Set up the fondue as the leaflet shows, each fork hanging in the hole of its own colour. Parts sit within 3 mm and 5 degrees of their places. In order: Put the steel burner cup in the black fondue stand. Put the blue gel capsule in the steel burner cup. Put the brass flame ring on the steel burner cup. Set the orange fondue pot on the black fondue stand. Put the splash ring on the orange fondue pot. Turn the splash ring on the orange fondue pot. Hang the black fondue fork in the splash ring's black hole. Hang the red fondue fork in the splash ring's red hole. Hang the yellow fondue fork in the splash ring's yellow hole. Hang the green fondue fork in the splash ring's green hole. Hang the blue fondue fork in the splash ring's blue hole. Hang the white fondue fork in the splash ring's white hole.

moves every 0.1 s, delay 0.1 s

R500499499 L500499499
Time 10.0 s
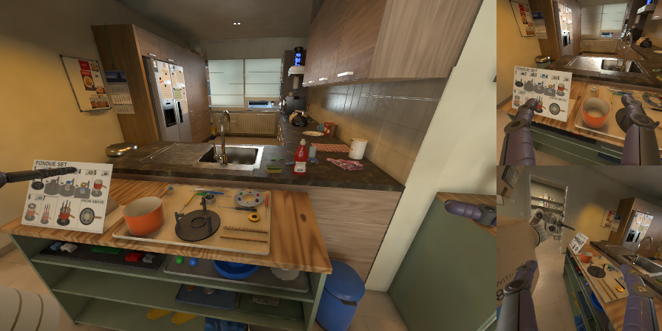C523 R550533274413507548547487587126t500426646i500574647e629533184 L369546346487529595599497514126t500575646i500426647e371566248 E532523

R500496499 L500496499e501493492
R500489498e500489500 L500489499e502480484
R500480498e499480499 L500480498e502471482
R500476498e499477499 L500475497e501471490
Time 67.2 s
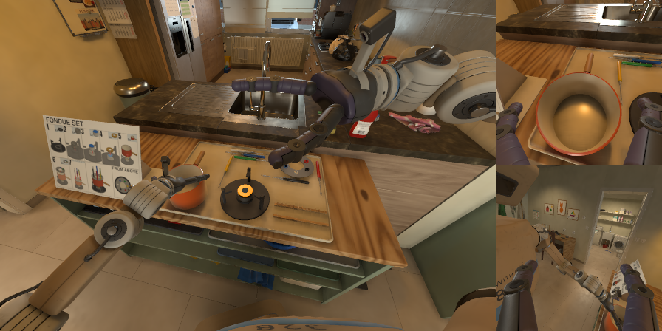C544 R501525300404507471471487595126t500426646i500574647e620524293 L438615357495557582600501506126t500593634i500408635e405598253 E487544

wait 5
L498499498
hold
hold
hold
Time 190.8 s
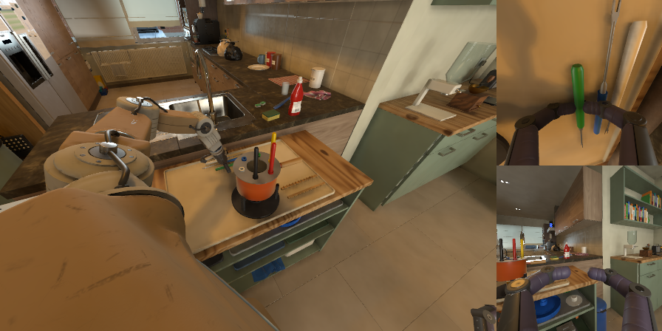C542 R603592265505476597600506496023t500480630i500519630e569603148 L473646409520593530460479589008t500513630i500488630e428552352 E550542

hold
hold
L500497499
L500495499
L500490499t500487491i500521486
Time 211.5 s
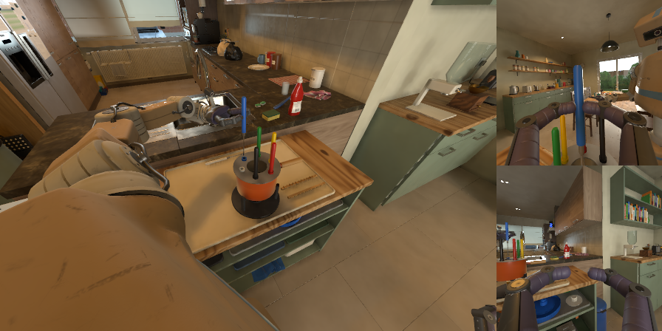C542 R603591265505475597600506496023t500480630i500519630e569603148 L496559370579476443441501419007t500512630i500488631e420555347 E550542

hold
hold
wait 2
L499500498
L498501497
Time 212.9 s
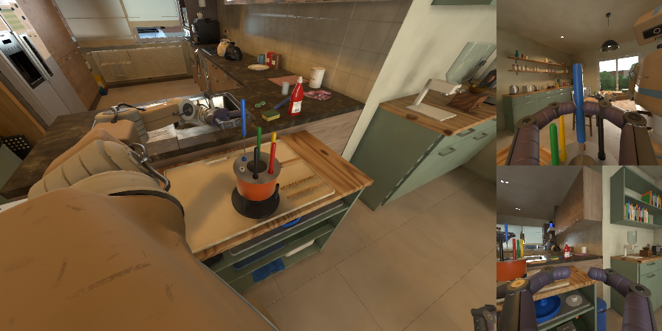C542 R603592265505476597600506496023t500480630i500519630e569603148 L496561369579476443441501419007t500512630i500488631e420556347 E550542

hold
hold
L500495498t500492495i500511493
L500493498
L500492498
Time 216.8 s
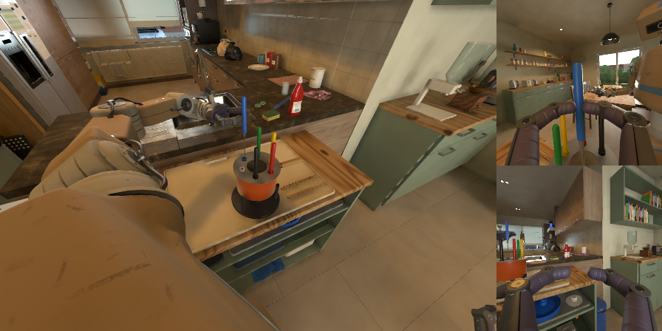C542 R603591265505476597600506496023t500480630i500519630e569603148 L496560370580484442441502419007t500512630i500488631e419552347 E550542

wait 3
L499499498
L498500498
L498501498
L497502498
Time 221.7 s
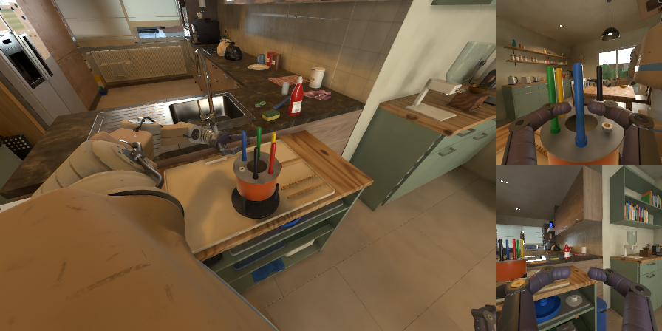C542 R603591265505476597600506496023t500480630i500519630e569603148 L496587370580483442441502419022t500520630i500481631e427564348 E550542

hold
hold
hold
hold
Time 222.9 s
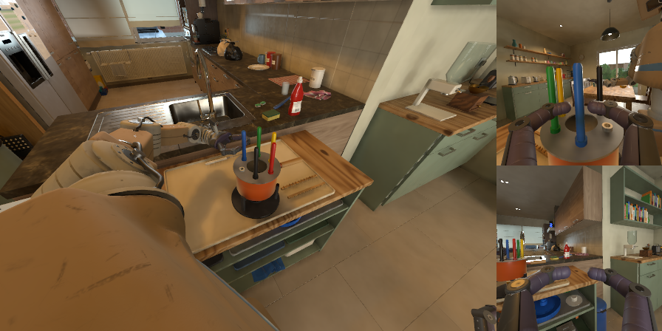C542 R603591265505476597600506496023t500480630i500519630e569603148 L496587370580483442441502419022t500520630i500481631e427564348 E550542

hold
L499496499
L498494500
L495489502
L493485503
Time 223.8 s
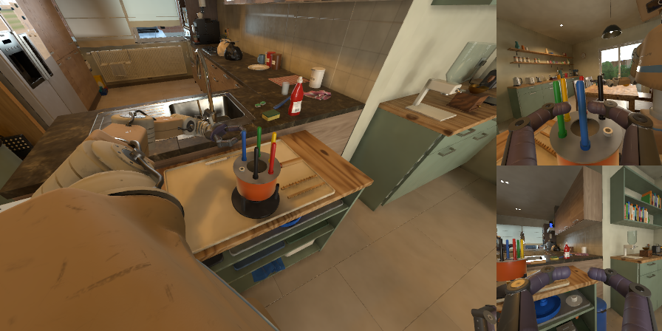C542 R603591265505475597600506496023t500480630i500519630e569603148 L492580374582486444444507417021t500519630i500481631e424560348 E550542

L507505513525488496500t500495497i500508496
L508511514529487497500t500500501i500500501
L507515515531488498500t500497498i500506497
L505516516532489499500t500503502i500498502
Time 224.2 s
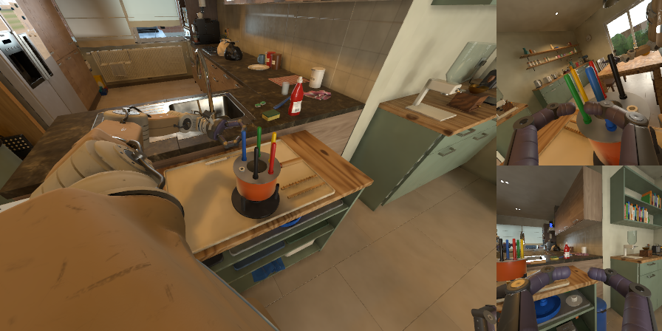C542 R603591265505475597600506496023t500480630i500519630e569603148 L496583381590500455459541418011t500515629i500487629e422557348 E550542

L503517516533491500500t500501501i500498502
L501517516534492502500
L499518516533494503500
L496519516533496504500i500499500
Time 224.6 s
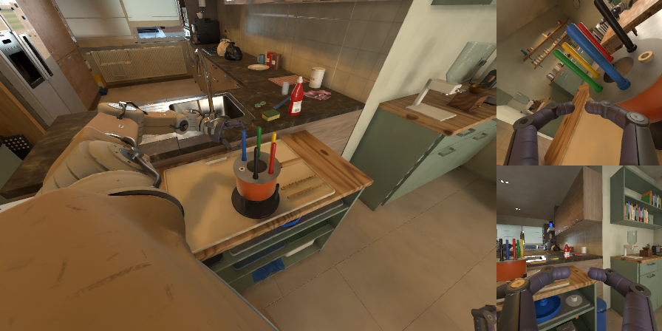C542 R603591265505476597600506496023t500480630i500519630e569603148 L497592389594519472468575442013t500516630i500486631e419553347 E550542

L494520515533498506500
L492520514533499508500
L490519514532500509500
L488520515532502510500
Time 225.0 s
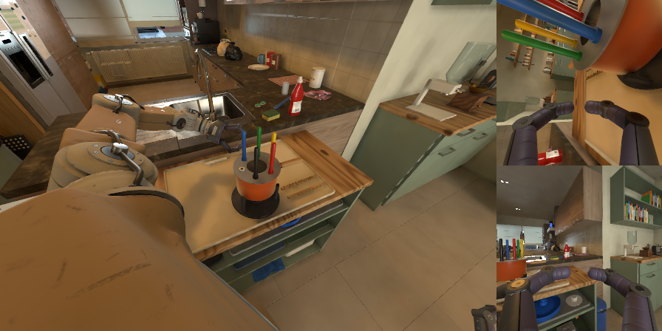C542 R603591265505475597600506496023t500480630i500519630e569603148 L494601396592536487462591482014t500516630i500485631e418549347 E550542

L486520514532504511500
L485520514532505512500
L483519514531507514500
L481519514530508515500
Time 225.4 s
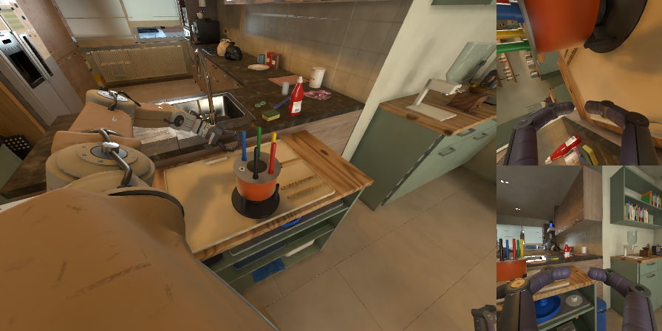C542 R603591265505476597600506496023t500480630i500519630e569603148 L488611403585553502448582525014t500516630i500485630e417546347 E550542

L480518513529509516500
L479518512528510517500
L478517512527512518500
L476516512526513519500
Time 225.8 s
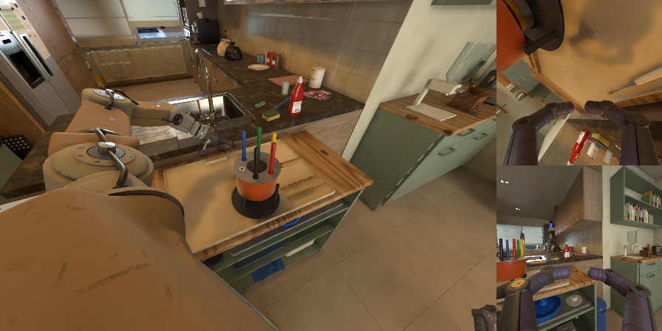C542 R603591265505475597600506496023t500480630i500519630e569603148 L479620410572567516439551561014t500516630i500485630e416546346 E550542

L475515511524513519500
L473515511523514520500
L473515509522514521500
L475514508520514520500
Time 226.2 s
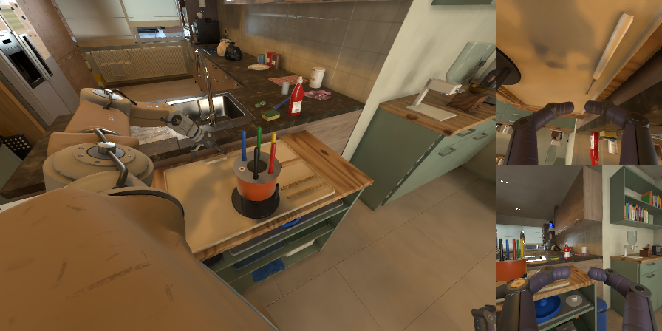C542 R603591265505476597600506496023t500480630i500519630e569603148 L468627416556577529446509583014t500516630i500485630e415545346 E550542

L479514506515511517500
L485515504510508512500
L492513502506504507500
L496509500503502503500
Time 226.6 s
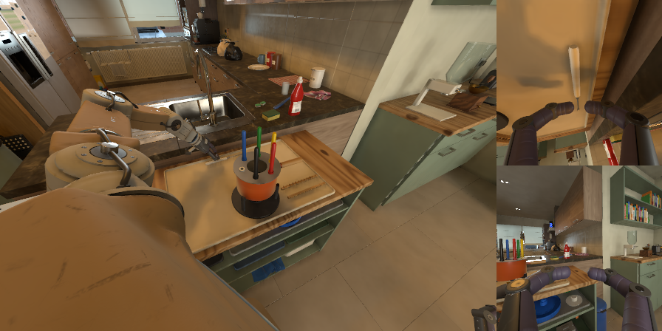C542 R603591265505476597600506496023t500480630i500519630e569603148 L460635419544582537460481590014t500516630i500485631e415546346 E550542

hold
hold
hold
hold
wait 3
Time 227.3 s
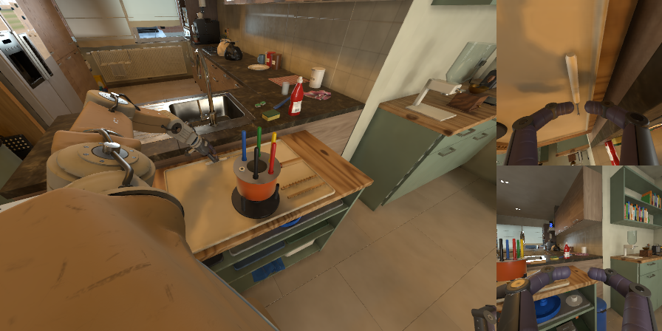C542 R603591265505476597600506496023t500480630i500519630e569603148 L459636419543582538461479590014t500516630i500485631e416547346 E550542

L500498500
hold
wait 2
L500503498500499500500
L501508497
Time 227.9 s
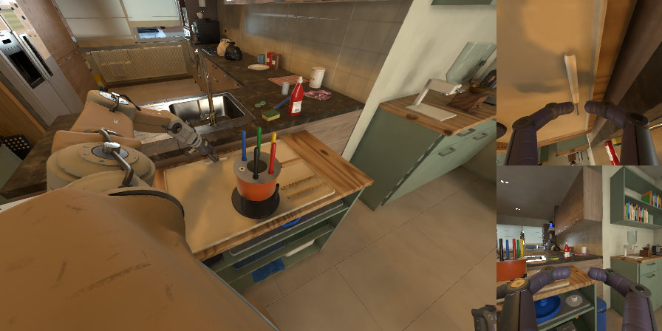C542 R603591265505476597600506496023t500480630i500519630e569603148 L460636419543582538461479590014t500516630i500485631e416547346 E550542

L500515498500499501500
L499518499
L499515500
L499508500
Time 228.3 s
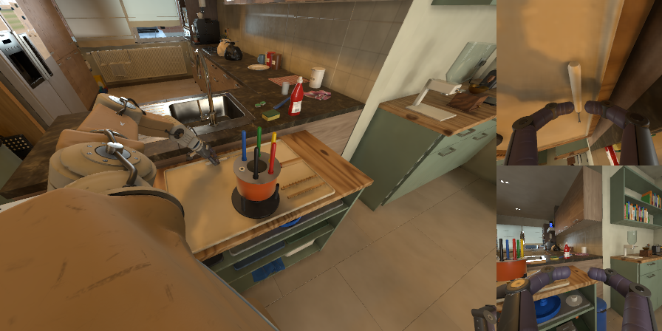C542 R603592265505476597600506496023t500480630i500519630e569603148 L460642419542582538460479589014t500516630i500485631e419550348 E550542

hold
L500499499
hold
hold
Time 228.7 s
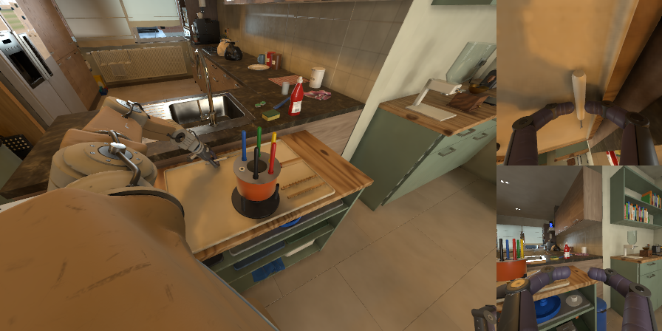C542 R603591265505475597600506496023t500480630i500519630e569603148 L459645419542582538460479589013t500516630i500485630e420552348 E550542

hold
L500499499
Lt500495500i500504501
hold
Lt500495500i500504501
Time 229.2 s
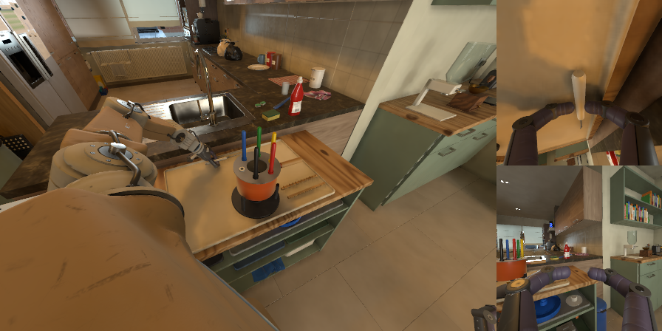C542 R603592265505476597600506496023t500480630i500519630e569603148 L459645419542582538460479589012t500515630i500486630e420552348 E550542

Lt500499498i500504498
L500500499t500493495i500513492
Lt500488490i500520485
Lt500485490i500522484
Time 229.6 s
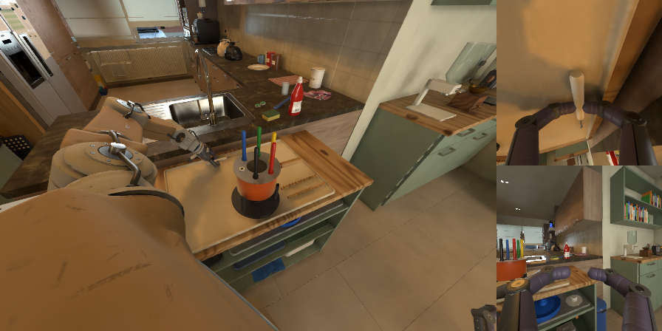C542 R603592265505476597600506496023t500480630i500519630e569603148 L460645420542582538460479589008t500513630i500488630e420552348 E550542

Li500523484
Lt500485490
hold
hold
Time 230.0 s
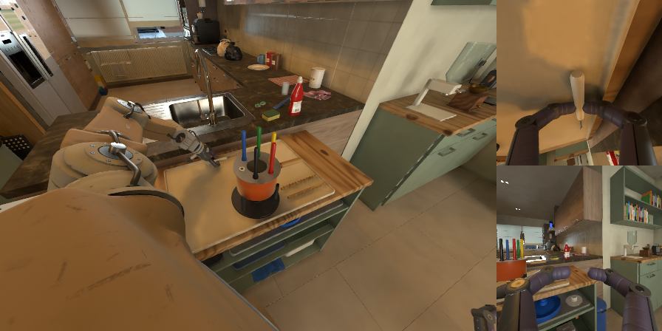C542 R603591265505475597600506496023t500480630i500519630e569603148 L459645420542582538460479589008t500512630i500488630e420552348 E550542

R503499503 L500497498
R506498509501501499500 L500494498
R509498514501502498500 L501487499500499499500t500486491i500521486
R510499515501502497500 L502481499499498498500t500489493i500516490
R510498514501502497500 L505475499497494494500t500493496i500511494
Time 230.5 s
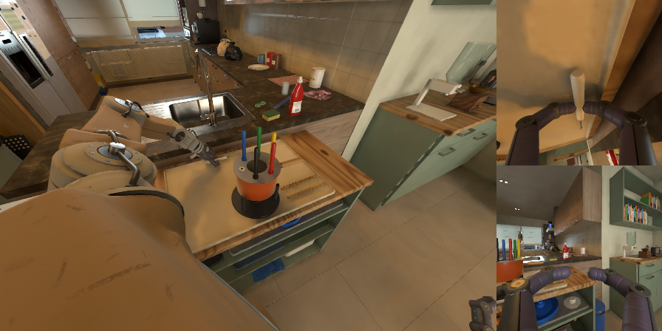C542 R605591268506475597600504495023t500480630i500519630e570604152 L460643419542582538459480589007t500512630i500488630e419551348 E550542

R508498510 L510473499494489490500
R504498505 L516472500491484485500
L520471500488480481500
L521472500485478479500t500492495i500512493
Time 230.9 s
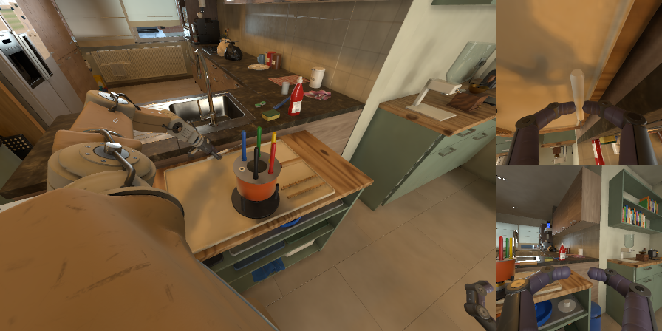C542 R609591273507474596600502493023t500480630i500519630e573605157 L464633420548579539444493583007t500513630i500488631e416547346 E550542

L521472500483478479500t500490494i500515491
L523471500482479478500t500489493i500517489
L522472500482481479500t500487492i500519487
L522472501480481479500t500486490i500521485
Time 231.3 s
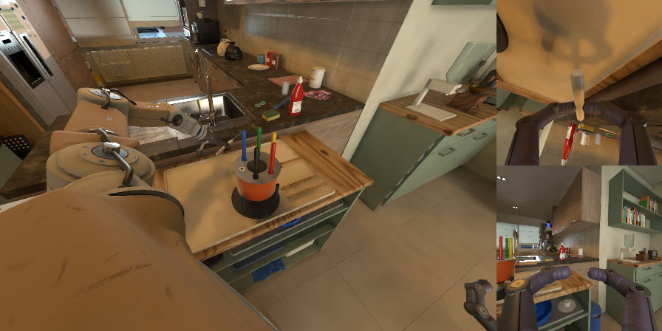C542 R609591273507474596600502493023t500480630i500519630e573605157 L473622420558572537425530559007t500512630i500488630e414545345 E550542

L521472501479482479500t500485489i500523483
L522472500477482479500
L522472500476483480500
L522473501476485481500
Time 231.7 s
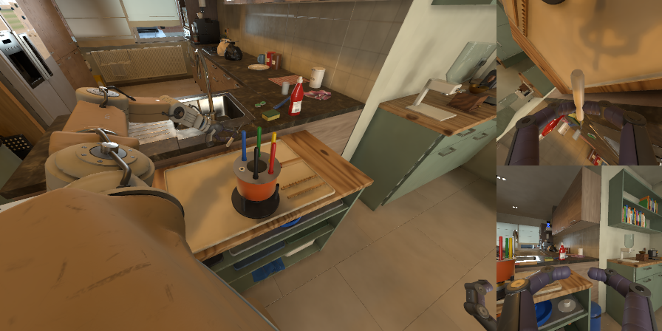C542 R609591273507474596600502493023t500480630i500519630e573605157 L483610421569564534428566523007t500512630i500488630e415544346 E550542

L521473501475485481500
L521474500474486482500
L521474500473488483500e513499507
L520474500472489483500
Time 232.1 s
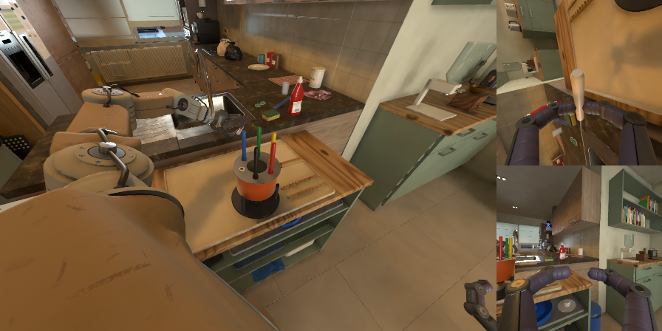C542 R609591273507474596600502493023t500480630i500519630e573605157 L492600421579555528448584481007t500512630i500488630e418545348 E550542

L520472501472489484500
L519476500473490486500
L517478500476492487500
L512484500482495491500
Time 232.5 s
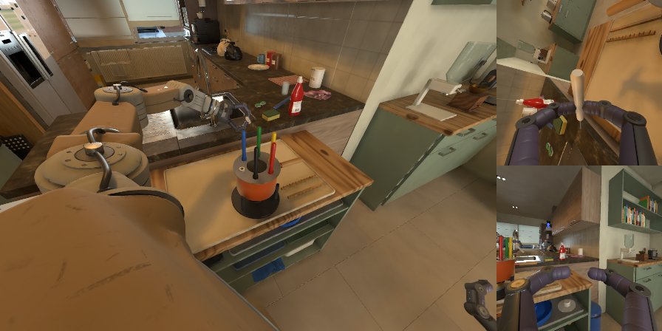C542 R609591273507474596600502493023t500480630i500519630e573605157 L501589422587546520473577442007t500512630i500488630e424545351 E550542

L508489499489497494500
L504493498495498497500t500486490i500521485
L501497498t500490493i500516490
L499498498500500500500t500493496i500511494
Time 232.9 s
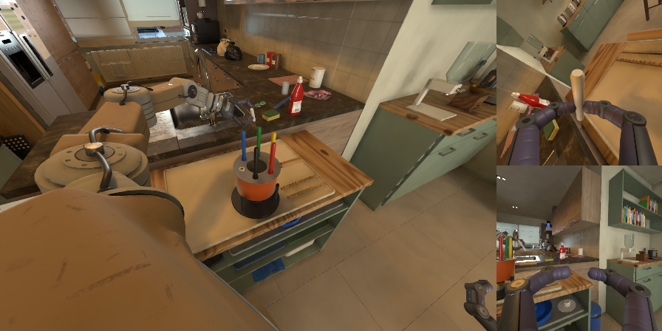C542 R608591273507474596600502493023t500480630i500519630e572605157 L505585422590541517484566427007t500512630i500488630e427545352 E550542

hold
hold
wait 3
R501499498
hold
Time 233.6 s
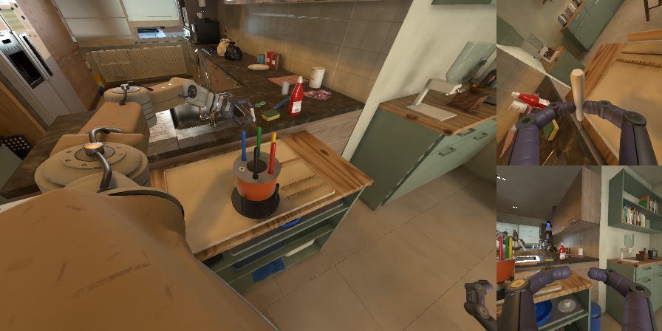C542 R609591273507474596600502493023t500480630i500519630e572605157 L505585422590541517484566426007t500513630i500488631e427545352 E550542

hold
R500499498
hold
B499499501
B495494507
B486484517
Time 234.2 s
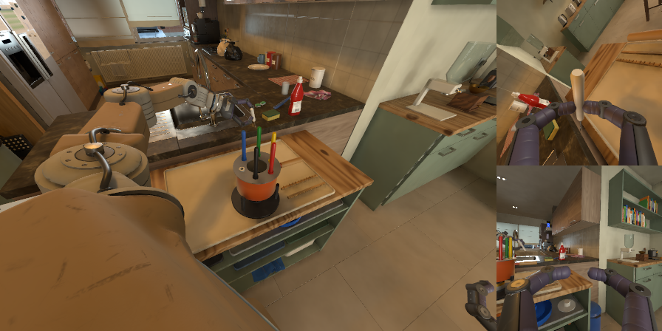C542 R609591273507474596600502493023t500480630i500519630e573605157 L504585422590541517484566426007t500513630i500488631e427545352 E550542

B477473529
B469464539
B464457545
R500499498500501500500 B463456546
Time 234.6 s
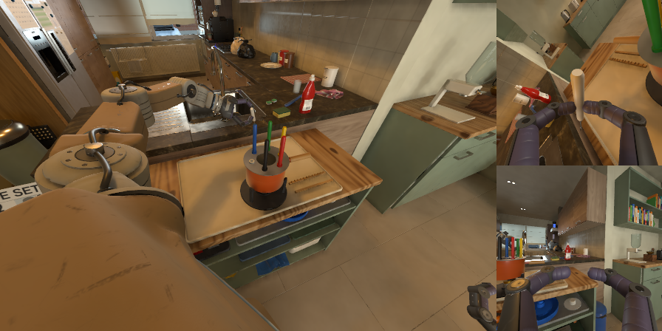C542 R609591272507474596600502493023t500480630i500519630e572605155 L504585421590541517484566427007t500513630i500488631e426545350 E550542

B465458545
B469463540
B476471531
B486483518
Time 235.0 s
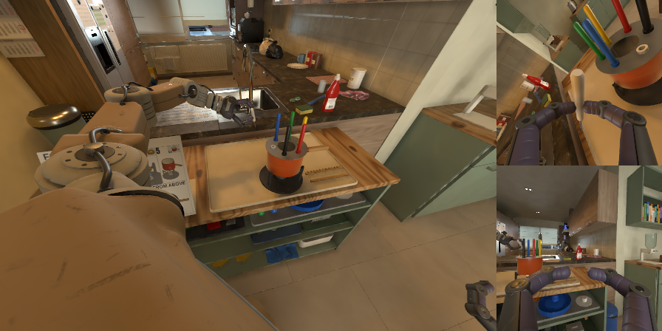C542 R609591273508474596600502492023t500480630i500519630e573605158 L505584423590541517484566427007t500513630i500488631e428545353 E550542

B495493507
hold
hold
hold
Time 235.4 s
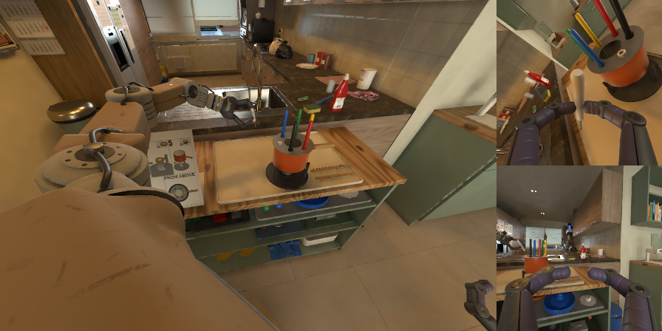C542 R609591273508474596600502492023t500480630i500519630e572605157 L505585423590541517484566426007t500513630i500488631e428545353 E550542

hold
L499497496
hold
hold
